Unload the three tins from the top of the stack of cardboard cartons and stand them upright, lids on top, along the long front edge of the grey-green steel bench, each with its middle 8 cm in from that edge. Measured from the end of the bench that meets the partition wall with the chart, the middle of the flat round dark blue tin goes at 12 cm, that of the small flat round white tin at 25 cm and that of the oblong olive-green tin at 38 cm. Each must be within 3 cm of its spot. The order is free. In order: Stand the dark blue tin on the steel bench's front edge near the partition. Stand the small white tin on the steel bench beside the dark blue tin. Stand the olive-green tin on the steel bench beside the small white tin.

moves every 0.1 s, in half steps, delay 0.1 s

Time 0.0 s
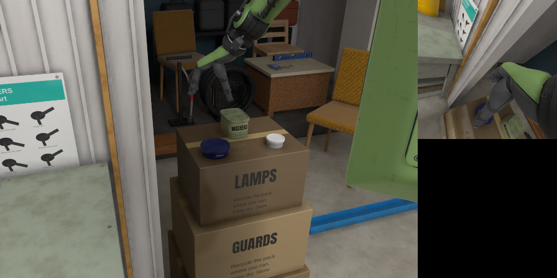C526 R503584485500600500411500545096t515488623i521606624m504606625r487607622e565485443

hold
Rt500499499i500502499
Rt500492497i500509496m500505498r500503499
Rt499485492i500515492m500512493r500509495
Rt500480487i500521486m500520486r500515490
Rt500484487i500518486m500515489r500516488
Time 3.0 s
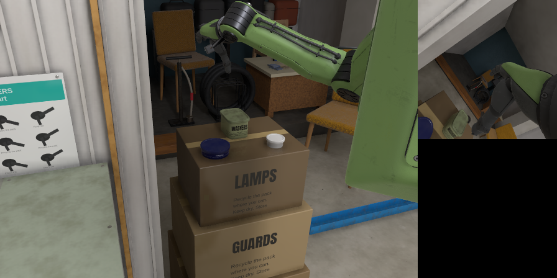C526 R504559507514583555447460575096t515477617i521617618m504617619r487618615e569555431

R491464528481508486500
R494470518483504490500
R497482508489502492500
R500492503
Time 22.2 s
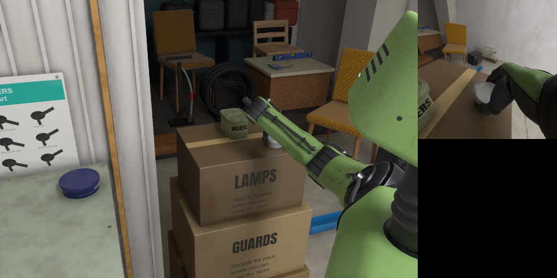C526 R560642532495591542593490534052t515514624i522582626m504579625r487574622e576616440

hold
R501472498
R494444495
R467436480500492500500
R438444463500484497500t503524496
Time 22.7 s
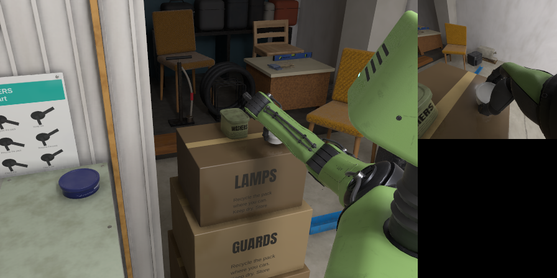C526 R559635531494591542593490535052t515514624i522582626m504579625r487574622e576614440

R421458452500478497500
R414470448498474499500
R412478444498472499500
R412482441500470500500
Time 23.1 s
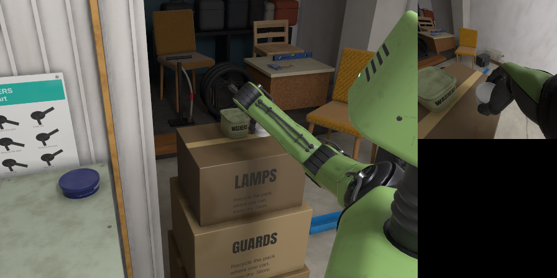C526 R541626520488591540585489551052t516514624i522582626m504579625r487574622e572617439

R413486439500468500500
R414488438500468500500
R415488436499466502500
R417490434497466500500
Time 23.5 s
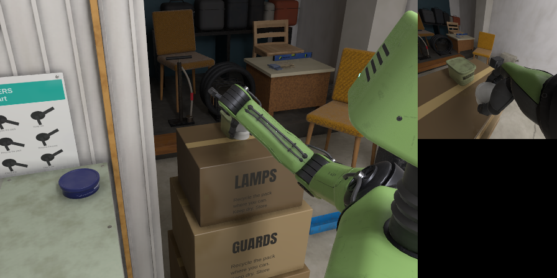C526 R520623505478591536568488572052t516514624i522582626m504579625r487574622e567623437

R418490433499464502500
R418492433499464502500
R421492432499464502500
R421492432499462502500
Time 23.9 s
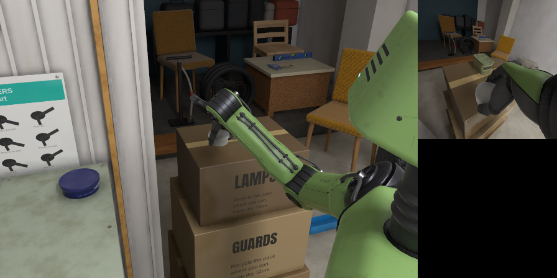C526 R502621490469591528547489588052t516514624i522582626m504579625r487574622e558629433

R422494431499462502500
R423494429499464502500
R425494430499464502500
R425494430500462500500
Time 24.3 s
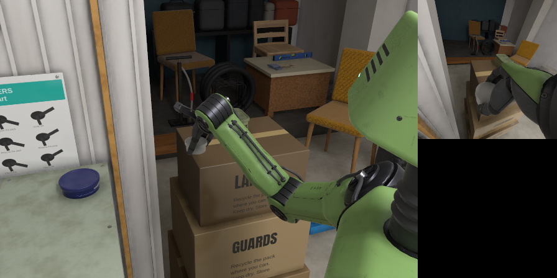C526 R488620476463591519524490597052t516514624i522582626m504579625r487574622e547634426

R426494429500462500500
R424496428499464502500
R423496426499464502500
R422496424499464502500
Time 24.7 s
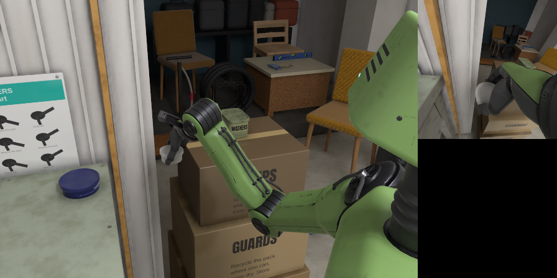C526 R471619460459591508496490599052t516514624i522582626m504579625r487574622e535637417

R425496423500464500500
R425496423500464500500
R425498423500464500500
R424500422500466500500
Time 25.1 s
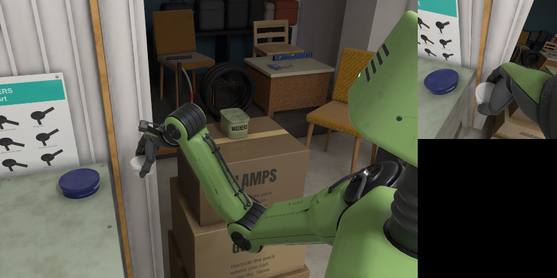C526 R455619443458591496469490595052t516514624i522582626m504579625r487574622e522638406

R425500420499466502500
R428502420499468502500
R431504425502470501500
R436506432502472501500
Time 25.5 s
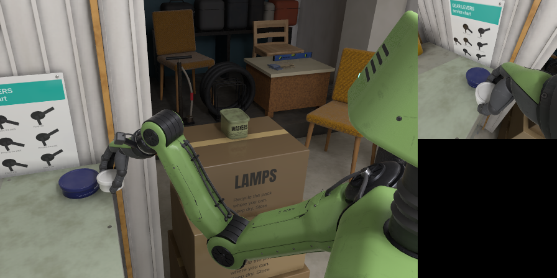C526 R437619424461591484444490582052t516514624i522582626m504579625r487574622e511637394

R447512440500476500500
R457518450500482500500
R476528472
R493534492500498500500
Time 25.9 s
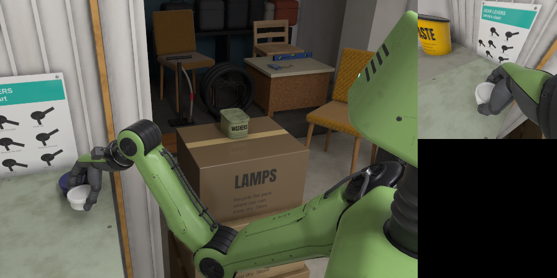C526 R428622414463591480433489574052t516514624i522582626m504579625r487574622e508637386

R500522500
R500506500
hold
hold
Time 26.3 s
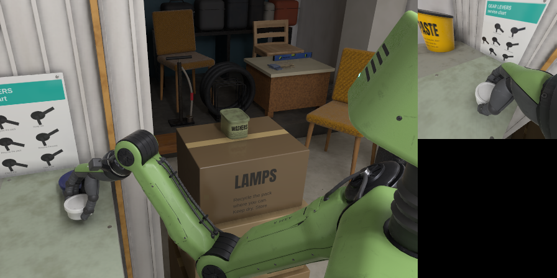C526 R428626414463591479433490573052t516514624i522582626m504579625r487574622e509639385

R498506499503498500500
R498510499503496500500
R498512499503496500500
R498512499504496501500t501518498i499485498m500493499
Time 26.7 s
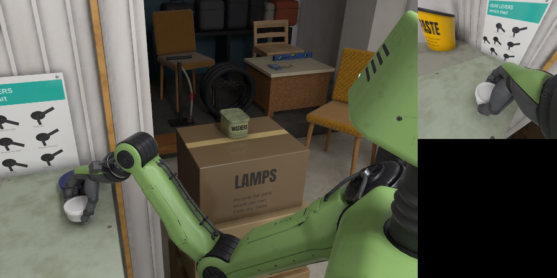C526 R428628414464591480432489572052t516514624i522582626m504579625r487574622e510639385

R500512500504496501500t500506500i499495500m500498500
R500508500503498500500t500499500i500501500m500501500r500501500
R499502502t500498500i500502500m500502500r500503500
R500496500t500498500i500503500m500503500r500504500
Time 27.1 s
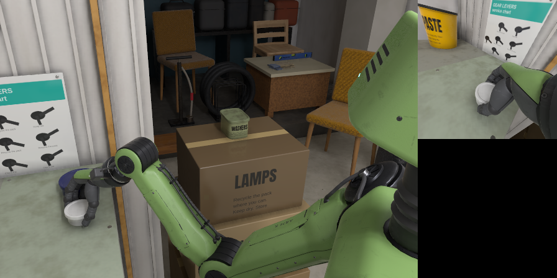C526 R428630414465592482430487570056t515511624i522584626m504581625r487575622e510641384

Rt500497500i500504500m500504500r500505500
Rt500488500i500511500m500512500r500516500
Rt500487500i500512500m500514500r500517500
Ri499507500r500515499
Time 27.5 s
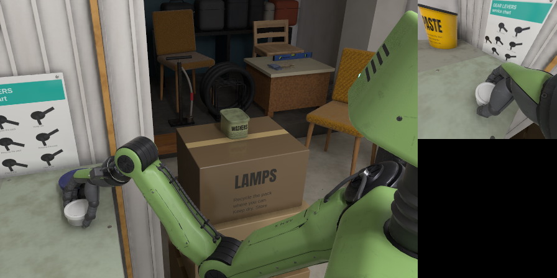C526 R428629414464592482430487570072t515503624i522592626m504589626r487587622e510640384

hold
R500494500
R503468500
R509440504502502501500i500500499
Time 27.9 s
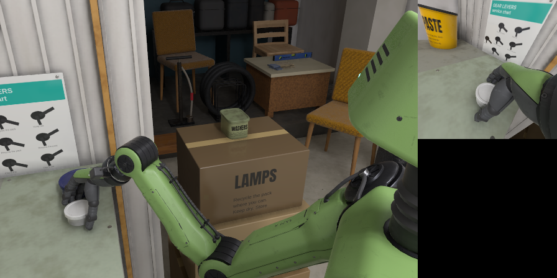C526 R428628414465592482430487570085t515497624i521597626m504596625r487597621e509639385

R526430525500510503500
R547438548499520502500
R559456567497528500500
R565472577497532500500t500497500i500504500m500504500r500503500
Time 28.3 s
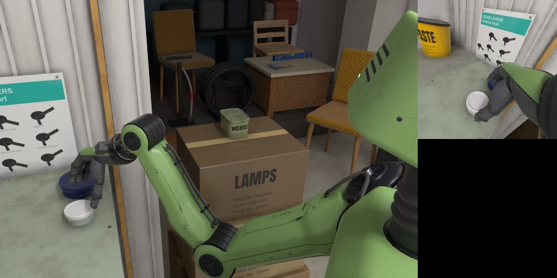C526 R435614421461591486438486577085t515497624i521597625m504597625r487597621e509634394

R565482579497534500500t500489498i500511498m500512499r500509499
R567488581497536500500t500485495i500514495m500515496r500515497
R567494581499536502500
R567498581499536502500r500507498
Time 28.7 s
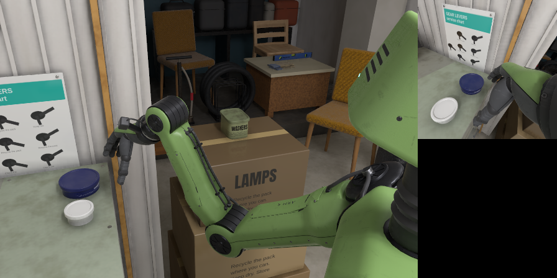C526 R449611439458590494461488591096t515485621i521609622m504610623r487609619e518633407

R567498581499536502500
R568500582499536502500i500501500m500501500
R566500582499536502500
R566500582499536502500
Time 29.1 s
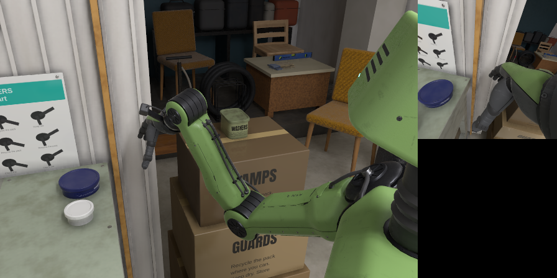C526 R464611457456590505487488598096t515481619i521612620m504613622r487613618e529631419

R564502584499536502500
R563504585499534502500
R560504586500534503500
R560502586500532503500
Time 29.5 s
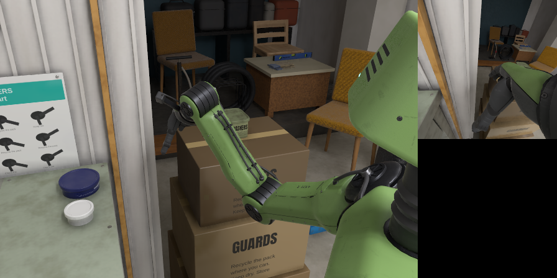C526 R477611476457589515514490599096t515481619i521612620m504613622r487613618e540628427

R560502586499532504500
R559502587501532506500
R560504586500532507500
R560504586500532507500
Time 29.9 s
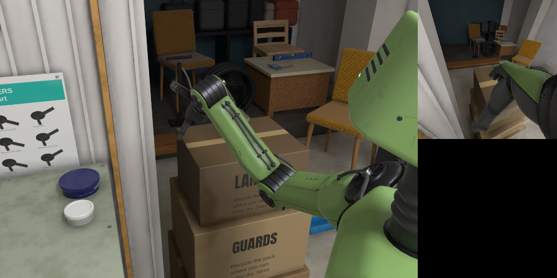C526 R490611496459588525538491592096t515481619i521612620m504613622r487613618e548622434

R560504586501530508500
R562504584502528511500
R563504583502528511500
R562504580502528514500
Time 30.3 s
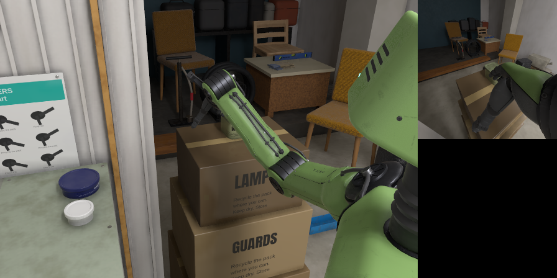C526 R505613517459584535560496580096t515481619i521612620m504613622r487613618e554616438

R560504576504526515500
R557506568502522514500
R548504556503518512500
R537502541503514510500
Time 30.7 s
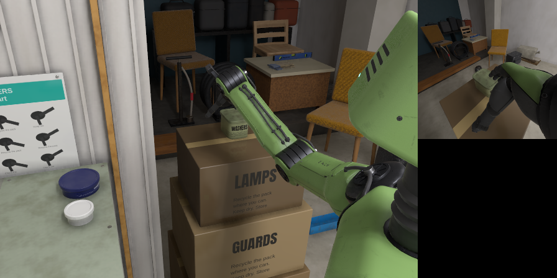C526 R516613531457580542572502569096t515481619i521612620m504613622r487613618e557611441

R520502520
R506500505502502501500
R501500498
hold
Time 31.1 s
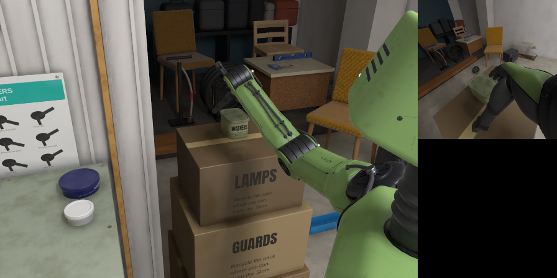C526 R519614536456578545575504566096t515481619i521612620m504613622r487613618e558610441

hold
hold
R517502520500506507500
R534508541499512512500
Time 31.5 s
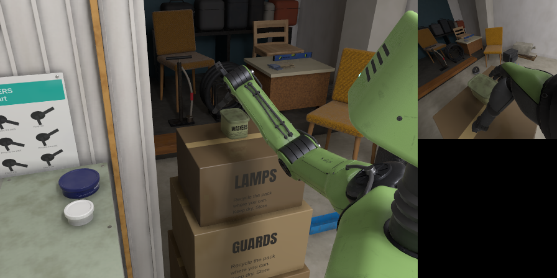C526 R521614537456577546576505564096t515481619i521612620m504613622r487613618e558609441

R540518550499514514500
R537528551501512516500
R526538545504510515500
R515546534503506512500
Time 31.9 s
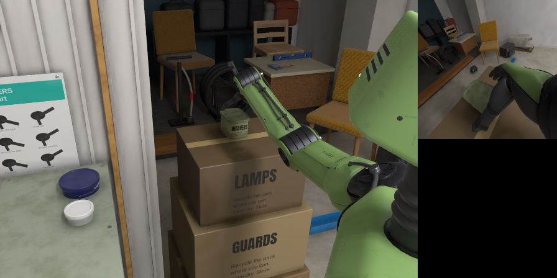C526 R528620548452572550580514558096t515481619i521612620m504613622r487613618e557603443

R503548522504502508500
R496546515504500505500
R494542508503498502500
R492534504502498501500t500504502i500496502m500496502r500495503
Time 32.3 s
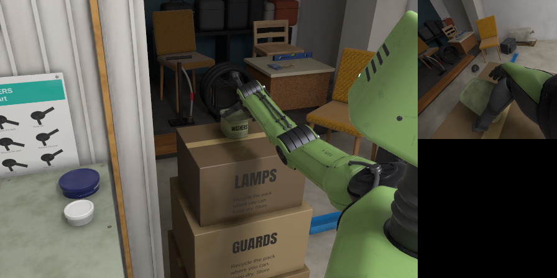C526 R528630552448568552580517558096t515481619i521612620m504613622r487613618e556603443

R492528501502498501500t500512505i500489505m500488504r500487503
R494520501i500489505m500488503r500487503
R498512499t500509503i500490503m500489502r500490501
Rt499495498i500493501m500488500r500487500
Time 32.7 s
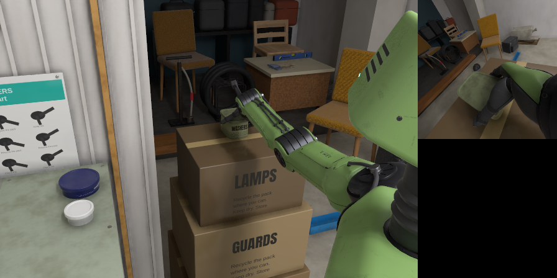C526 R527634553447567552579517559096t517489623i521601625m504599625r487598622e555604442

R500504500i500498500m500488500r500488500
Rt499505501i500497501m500501500r500499500
Rt500526505i500490502m500502500r500506500
Rt500540504i499481502m500499500
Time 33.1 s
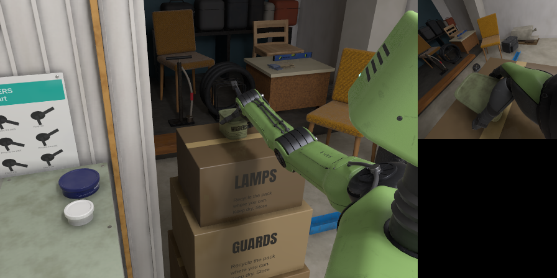C526 R527634553447568552579517559092t517491623i521597626m504597625r487595622e555604442

Rt500535502i499480502m500491500r500495500
Rt499535502i499473500m500483499r500494501
R500502500i499470499m500481499
R500488497t499535502i499471499m500483499r501495500
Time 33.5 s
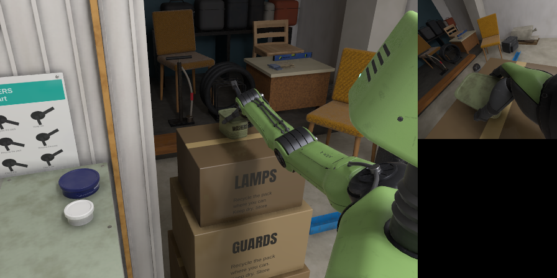C526 R527634552447567552579517559084t517496625i521595626m504595625r487594622e555604442

R498474493498502499500t499536501i499474499m500485499r501497500
R499464492497502498500
R501460488t502536501r500496500
R501462488501502498500
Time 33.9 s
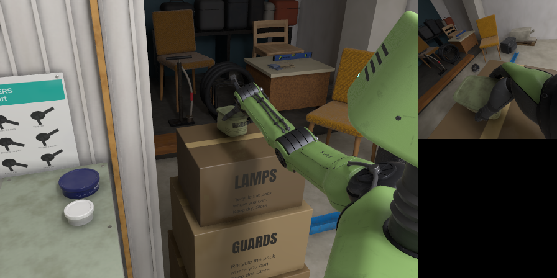C526 R527627551449569551580516558081t515497625i521593625m504594625r488592622e556604442

R502470491
R500482497
hold
Rt503535501
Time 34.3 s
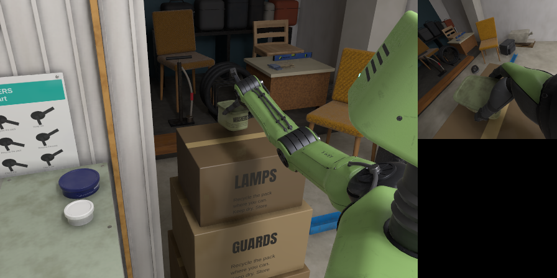C526 R527623550450569552581516557082t515497625i521594625m504594625r488592622e557604443

hold
R498498496500500500500
R484494481501502498500
R469488461
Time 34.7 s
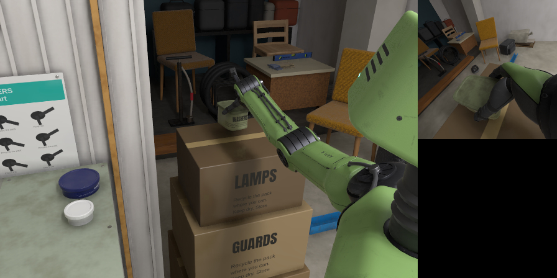C526 R526623548450569552581515557082t516497625i521594625m504594625r488591622e557606442

R454488438502502497500
R448490420502500497500
R442492411503498500500
R444490408503494500500
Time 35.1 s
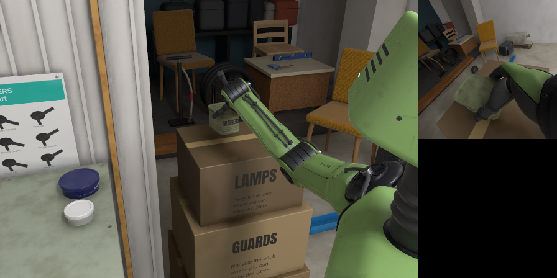C526 R515620532452569554581513557082t516497625i521594625m504594626r488591622e560617439

R447490407503492500500
R450490407502490501500
R451492405500488500500
R452492404500486500500
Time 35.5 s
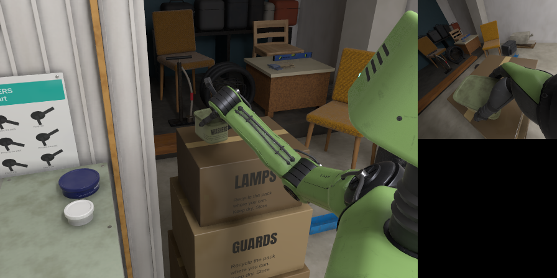C526 R505619511448568552577512563082t516497625i521594625m504594626r488591622e561625435

R454492405499484502500
R455492403499480502500
R455492403500476500500
R454492405498474499500
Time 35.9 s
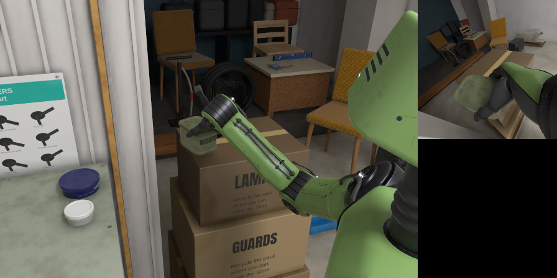C526 R495617490441568544568512573082t516497625i521594625m504594626r488591622e559631431

R451492405497472500500
R450492407499470502500
R446492409499468502500t501534501r499497500
R445490411499466502500
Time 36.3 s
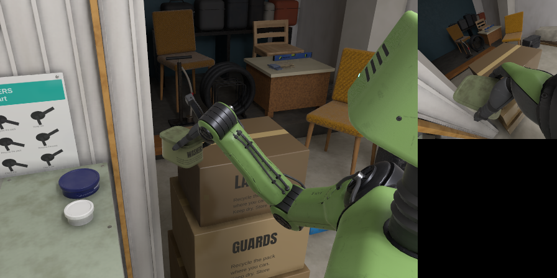C526 R485616470433568530550512585082t516497625i521593625m504594626r487591622e551637425

R442488411500466503500
R441488413500464503500
R442488414500464503500
R444488412500464503500
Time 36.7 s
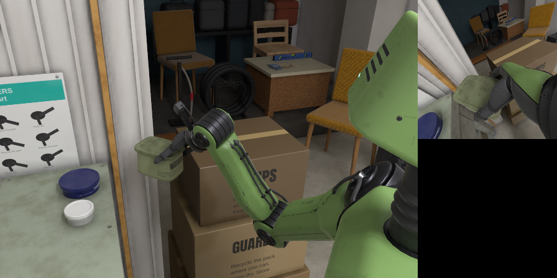C526 R472613450426567512526512596082t516497625i521593625m504594626r487591622e539642415

R445486411500464503500
R445484411502464501500
R448484410502464501500
R449484409500464503500
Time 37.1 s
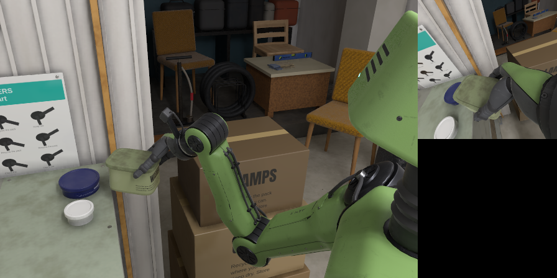C526 R460610430425566492499512599082t516497625i521593625m504594626r487591622e526644403

R453484407500464503500
R454488405500464500500
R457494405500464500500
R460500404500464500500t501533501i500475500r500496500
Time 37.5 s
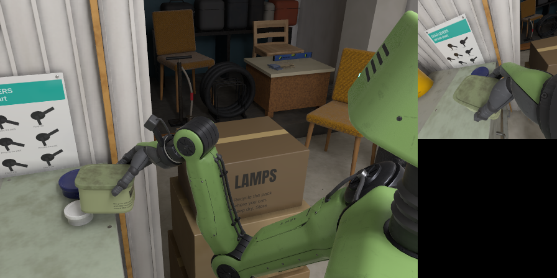C526 R451608409430565472472511595082t516497625i521593625m504594626r487591622e515643387

R466506409498466499500
R473508417500468497500
R479514429500474497500
R485520444498480496500
